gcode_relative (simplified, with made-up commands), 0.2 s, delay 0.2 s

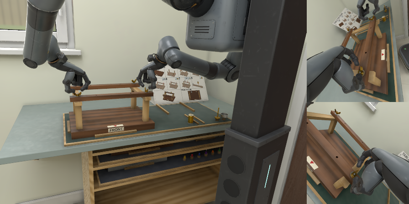R 367 109 203, 4 0 -100, 100 3 4, 17, tips 18 23 108, 26 68 109, 6 44 75, -13 40 66. L 441 404 201, 1 -3 -100, -38 93 -3, 12, tips 18 -26 107, 26 -66 108, 6 -44 67, -13 -42 59. Base. Camera -419 670 432, 76 -58 -29, -60 -80 4

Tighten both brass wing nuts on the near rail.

T1 G91 G1 X0.1 Y-0.1 Z0.7 A0.0 B0.0 C0.0 S13.7
T1 M100 (thumb) -0.6 1.2 0.1
T2 G91 G1 X0.0 Y0.0 Z0.0 A0.0 B0.0 C0.0 S13.4
T2 M100 (thumb) -0.9 0.3 0.2
T2 M100 (middle) 0.0 0.2 1.3
T2 M100 (ring) 0.1 0.4 1.7
